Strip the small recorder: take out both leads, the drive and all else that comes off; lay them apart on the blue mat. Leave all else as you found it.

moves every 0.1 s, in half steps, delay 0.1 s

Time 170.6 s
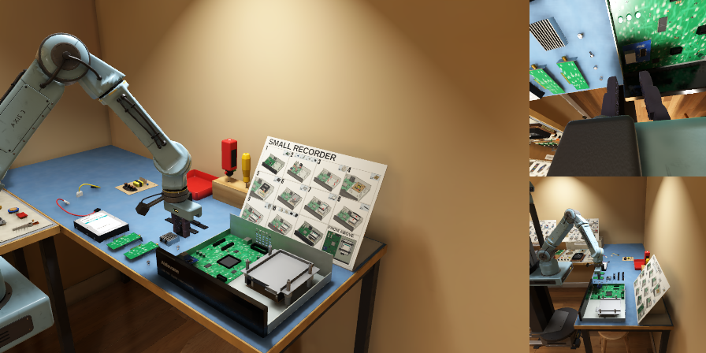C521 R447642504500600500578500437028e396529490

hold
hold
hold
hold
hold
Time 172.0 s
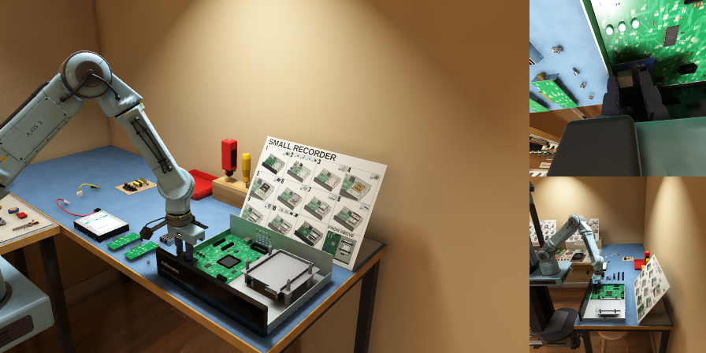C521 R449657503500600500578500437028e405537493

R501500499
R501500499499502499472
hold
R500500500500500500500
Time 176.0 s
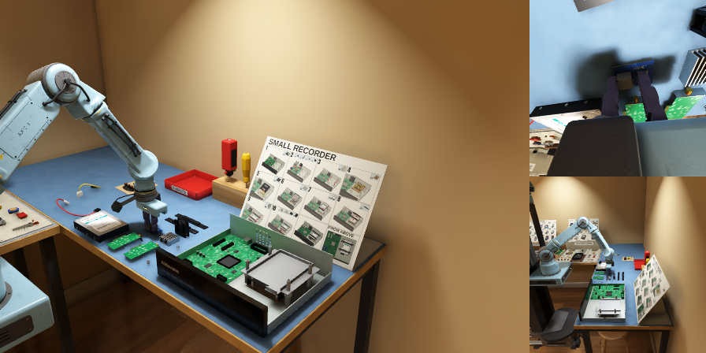C521 R413662551500600500577500437026e374547519

R534452478e505472479
R561454460
R584460446
R587472443
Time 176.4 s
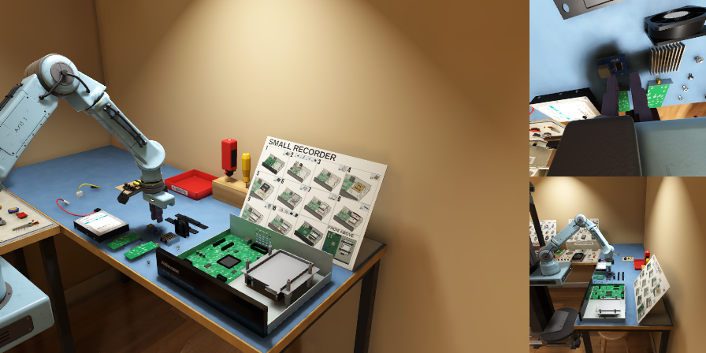C521 R423652545500600500577500437016e376542514

R590480443
R594482439
R591484439
R590484440499500499500
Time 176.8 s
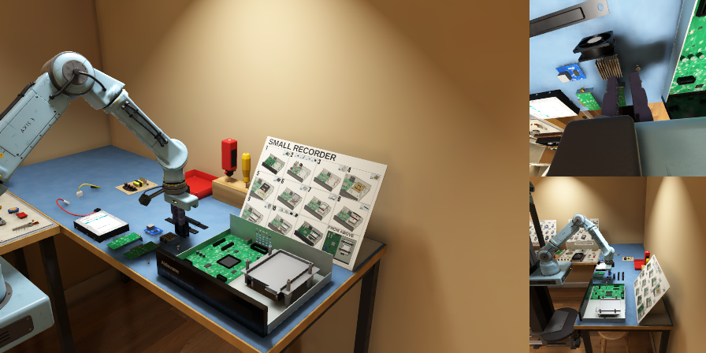C521 R445647531500600500577500437016e392539505

R591486439
R593486440e556512471
R593484440e556514471
R590484440e556516468
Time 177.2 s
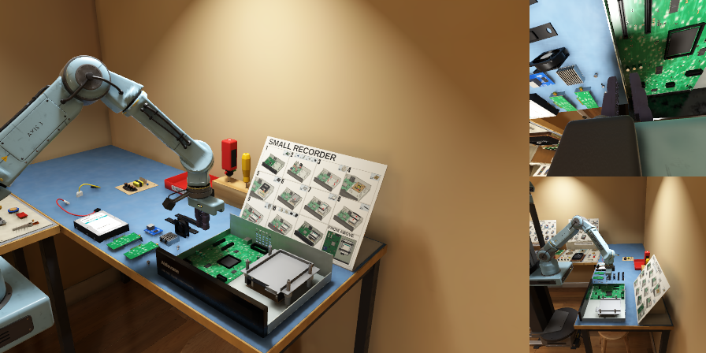C521 R462644519500600500577500437016e401541500

R591484439
R591486439
R593486440
R593488440
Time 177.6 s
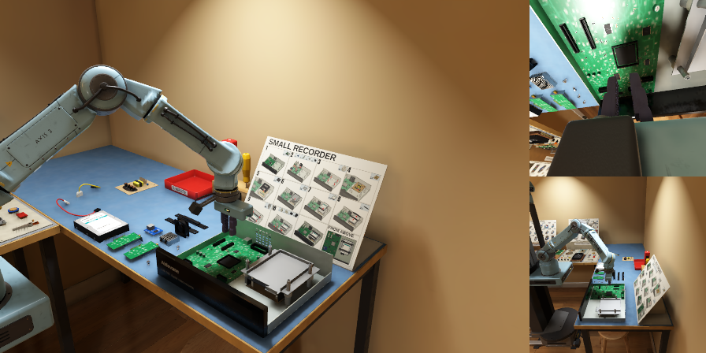C521 R482641506500600500577500437016e413545492

R588494442
R584500443
R563512458
R537520478
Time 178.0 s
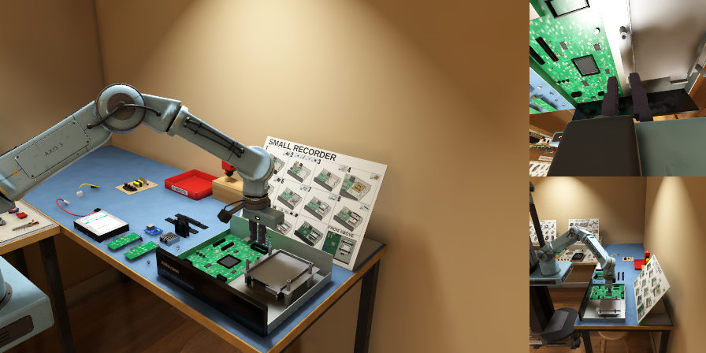C521 R501641493500600500577500437016e428555482

R517514492
hold
hold
hold
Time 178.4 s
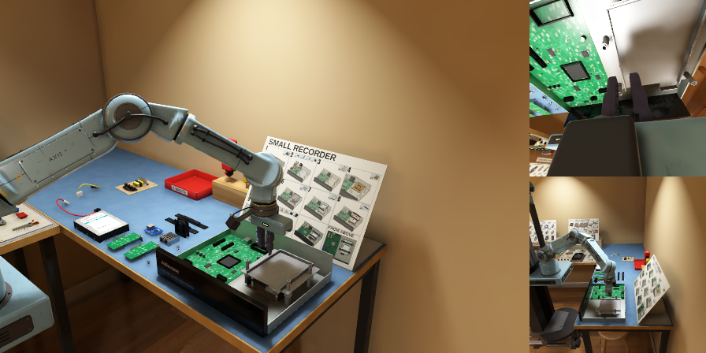C521 R504643492500600500577500437016e430557481

hold
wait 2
R500518500
R500536503
R500542503
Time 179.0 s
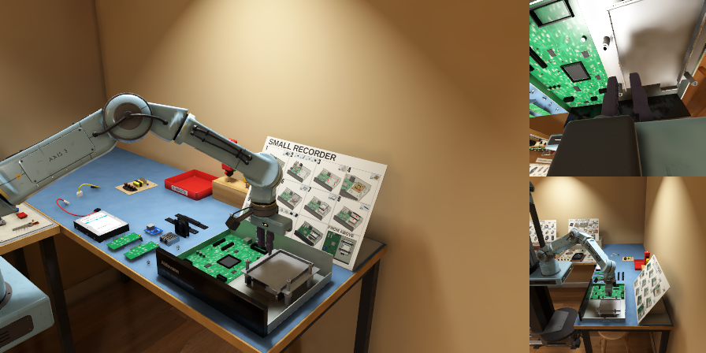C521 R503645492500600500577500437016e431559481

R501538501e507524510
R503532497
R504526499
R504514496
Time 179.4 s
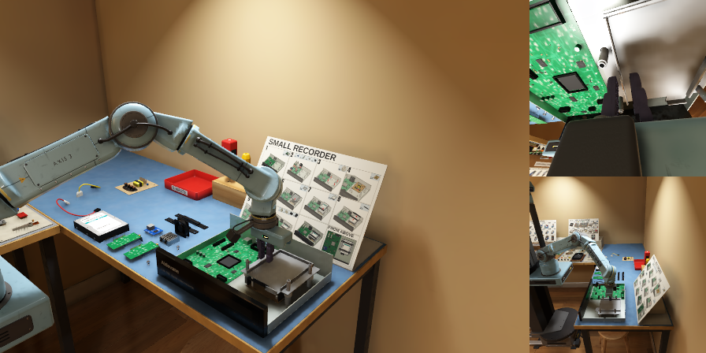C521 R504652493500600500577500437016e432563482

hold
R501500499
R501500499500500500484
hold
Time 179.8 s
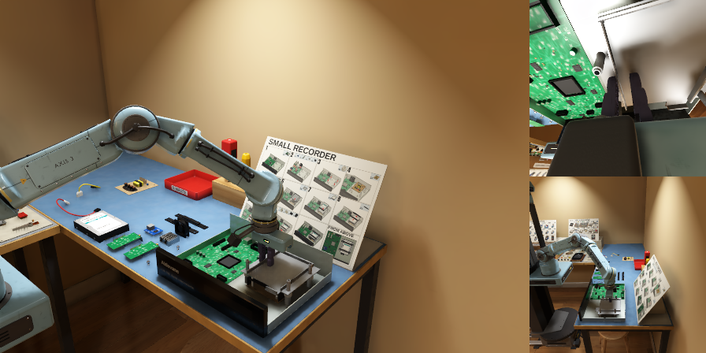C521 R504654492500600500577500437016e433564482

R500500500
hold
hold
hold
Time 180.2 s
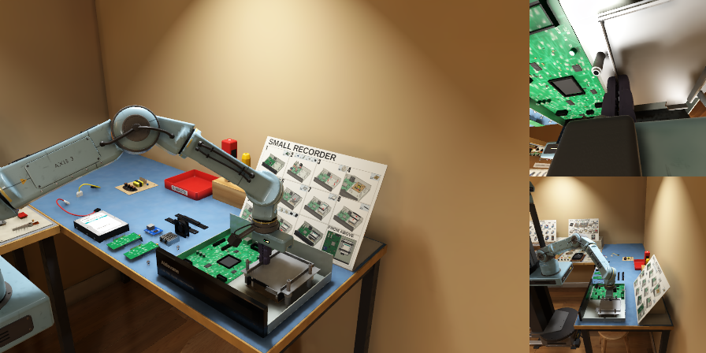C521 R504654492500600500577500437002e433564482

hold
hold
R500480500
R500460500
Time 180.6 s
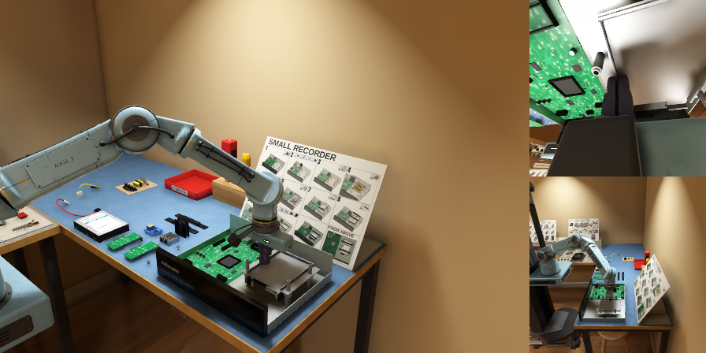C521 R504654492500600500577500437002e433564482

R500448500
R494448506
R473452524
R449460545
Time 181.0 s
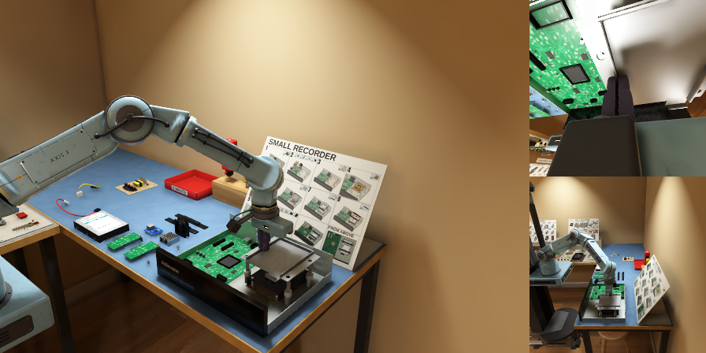C521 R502642494500600500577500436002e429556482

R431474561
R421490568
R418502571
R418506571e443478547
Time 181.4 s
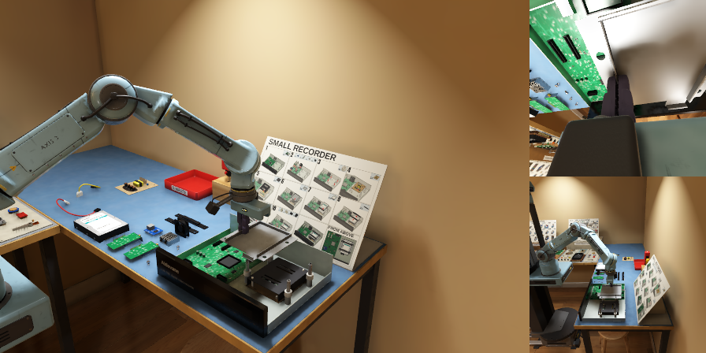C521 R488639506500600500577500437002e420549488

R417508572e440482547
R418508571e443484542
R420508570500498500500e446488539
R418508571
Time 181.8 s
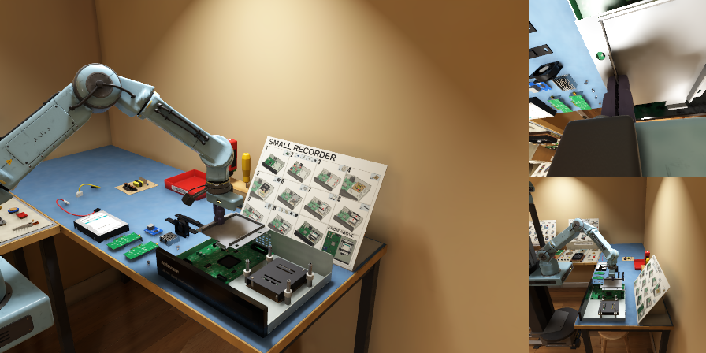C521 R470641521500600500577500437002e408545498

R417508572
R418508571
R420508570
R417510572
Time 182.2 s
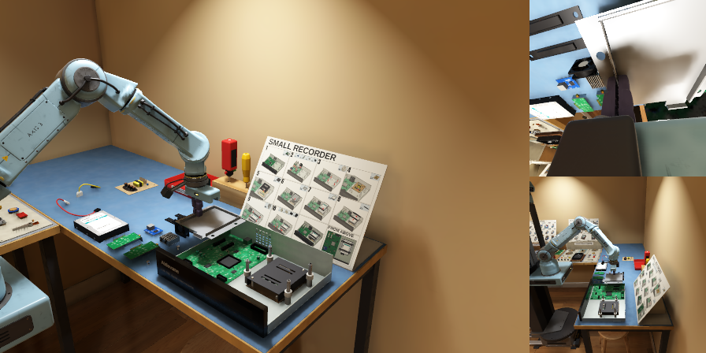C521 R451643539500600500578500437002e393543507

R418510571
R418510571e440510536
R418508571e440514536
R417508572e443514533
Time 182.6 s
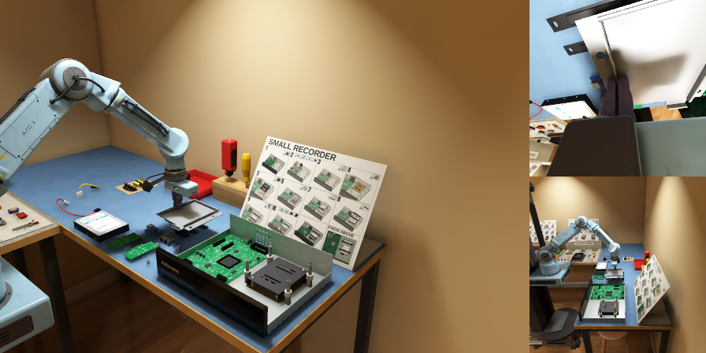C521 R435645552500600500578500437002e384544513

R420508570e446516530
R418508571e444520529
R417508572e446524528
R418510571e449528528
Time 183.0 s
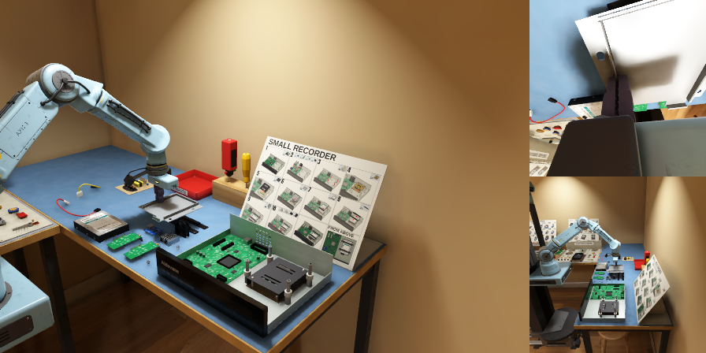C521 R415648570500600500578500437002e369549521

R420512570e450530526
R419518568e452536528
R424526565e457544528
R431536559e464548526
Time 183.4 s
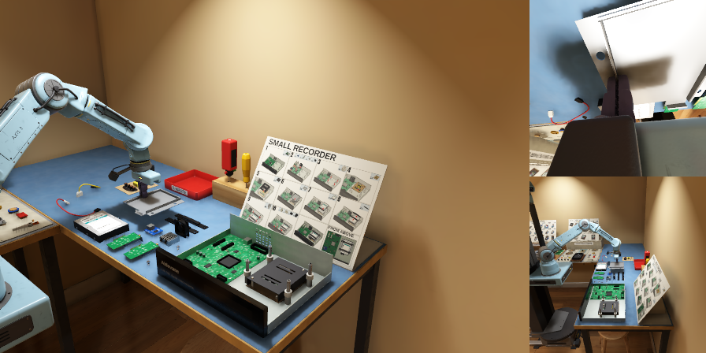C521 R400651583500600500578500437002e361555526

R454540539e477544522
R479538518
R494534506
R499526501
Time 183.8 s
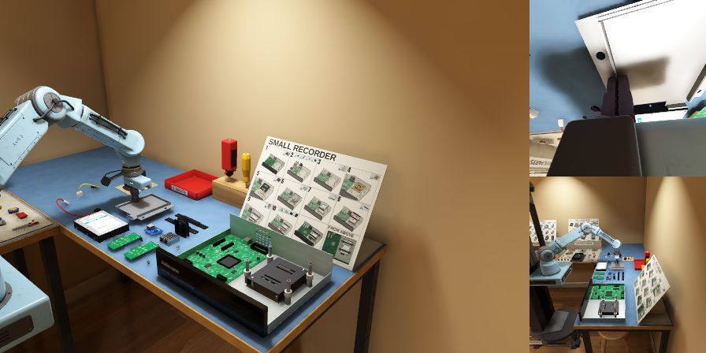C521 R392659590500600500578500437002e356564530

R500524500
R500520500
R501512499
R501504499
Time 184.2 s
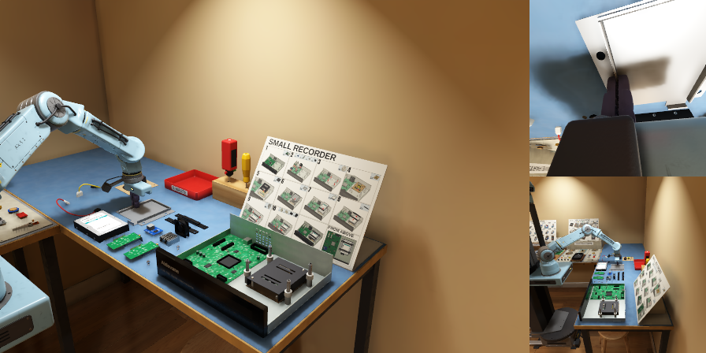C521 R391664590500600500578500437002e357568532

hold
hold
R500502500500500500510
hold
hold
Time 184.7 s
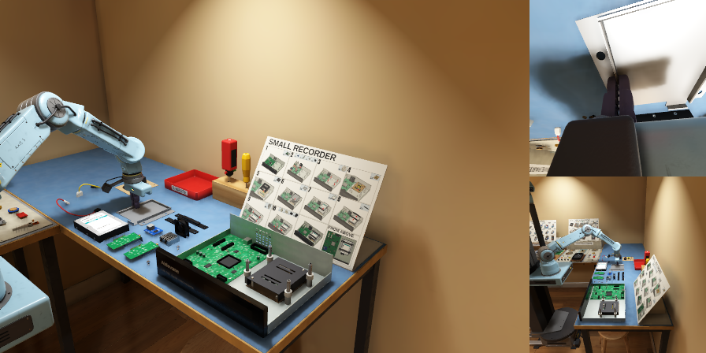C521 R391664590500600500578500437012e357568532

hold
hold
hold
R500484500
R504466496500502500512
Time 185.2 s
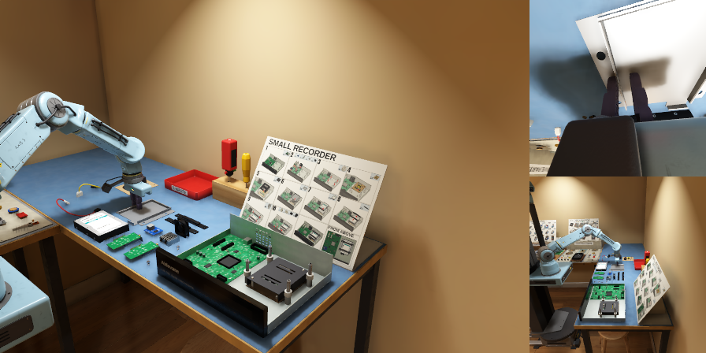C521 R391664590500600500578500437016e357568532

R523452478500512500500
R546452455500520500500
R564460437500526500500
R570472429500530500500
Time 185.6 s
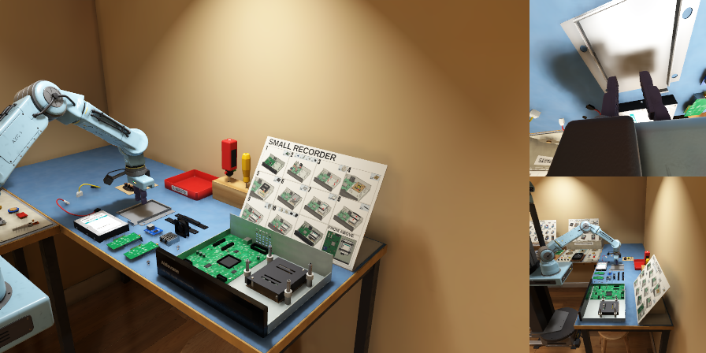C521 R400654582500600500569500427028e360557527

R573480426500532500500
R574484427500532500500e530472479
R576488426500532500500e533478482
R575488425500532500500e538480482
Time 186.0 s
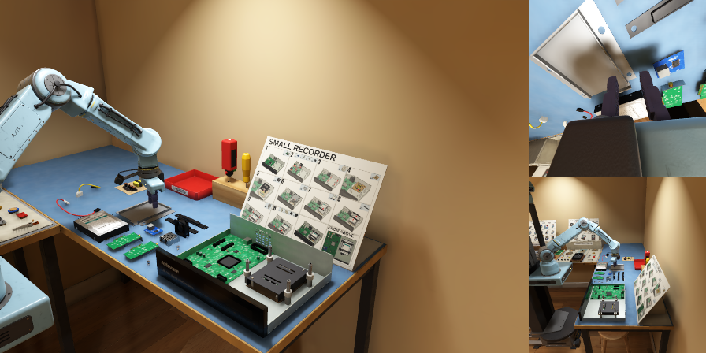C521 R416650566500600500549500413028e366550522

R576488423500532500500e540480481
R575488425500532500500
R576488426500532500500
R575488425499532501500
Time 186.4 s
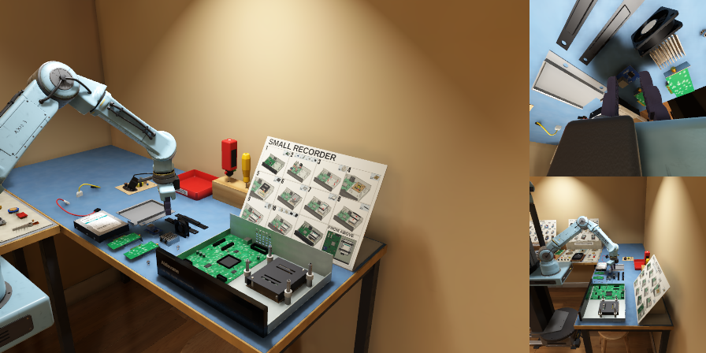C521 R430648552500600500530500405028e373547519

R576488426499532501500
R576488426500532500500
R573488426500532500500
R573488426500532500500e543504481
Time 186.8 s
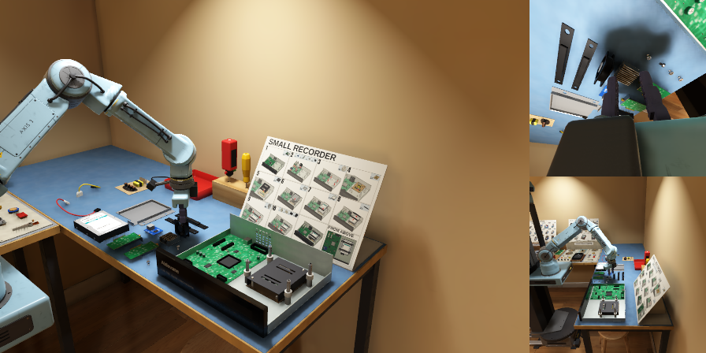C521 R446645535500600500506500400028e384545514

R576488426499532499500
R576490426500532500500
R575488425500532500500
R575488425500532500500
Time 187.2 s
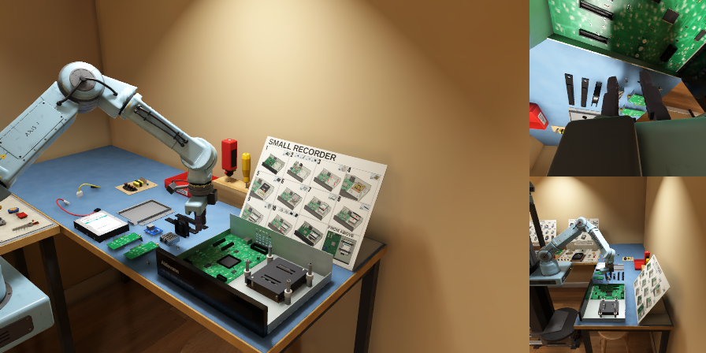C521 R465642517500600500479500402028e397547508

R572488427500532500500
R575490425500532500500
R575490425500532500500
R574492427500530500500e554526472
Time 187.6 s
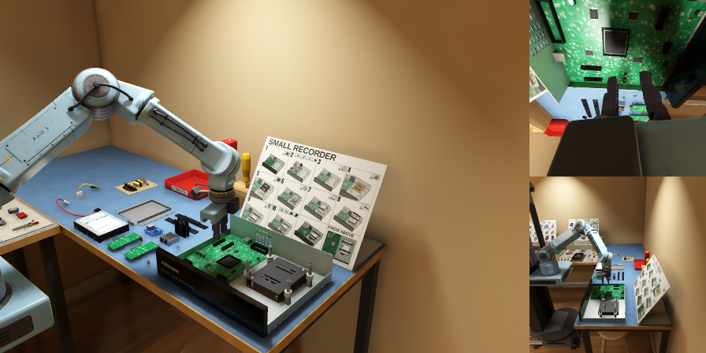C521 R481640501500600500456500410028e409550501

R573498429500530500500
R567506434500528500500
R549514450500522500500
R529520469500512500500
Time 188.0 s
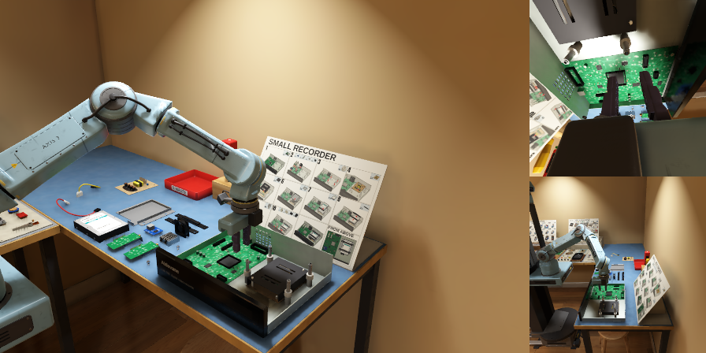C521 R494640488499600500440500420028e418555496

R513514487500506497500
hold
R499498501500500500500
hold
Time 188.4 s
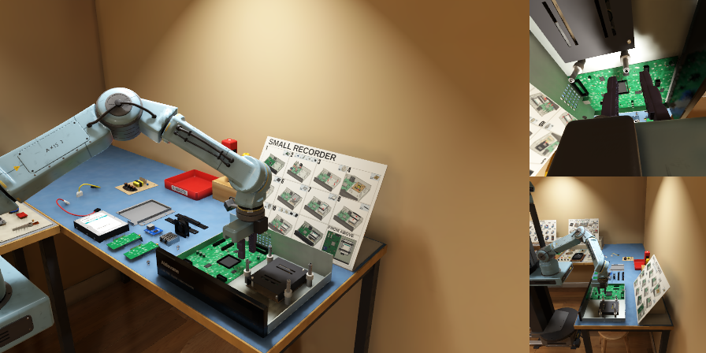C521 R496643486500600500437500423028e422558494

hold
hold
hold
R500522500
R500544500
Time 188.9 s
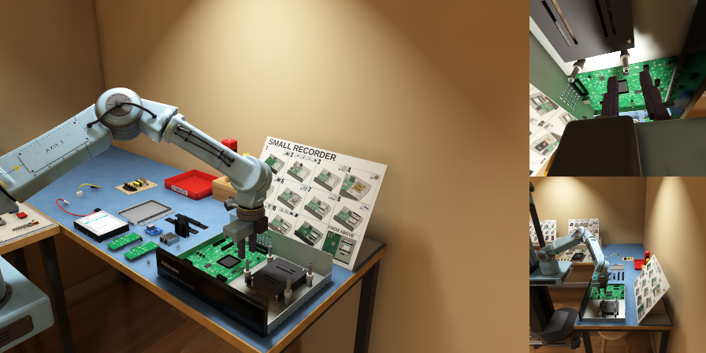C521 R496643486500600500437500422028e422559494

R500554497
R500550497
R497542497
R497532497
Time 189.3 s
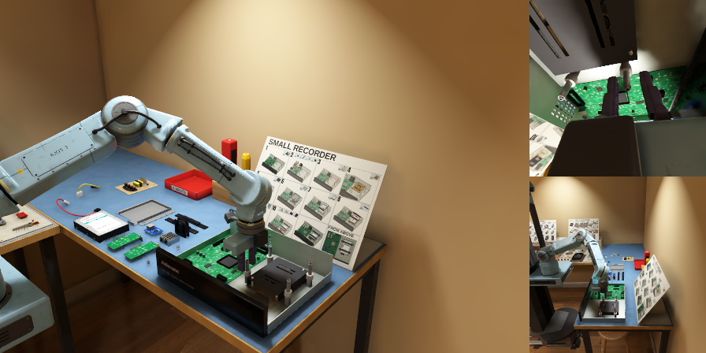C521 R496653485500600500437500422028e424564495

R497514497
R499504499
hold
R500500500500500500472
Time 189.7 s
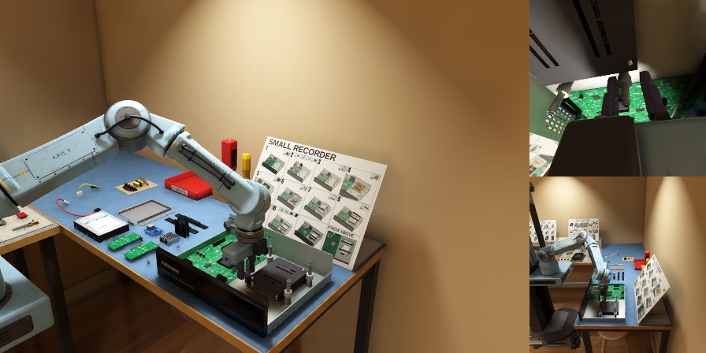C521 R495657485500600500437500422028e425566495

hold
hold
hold
hold
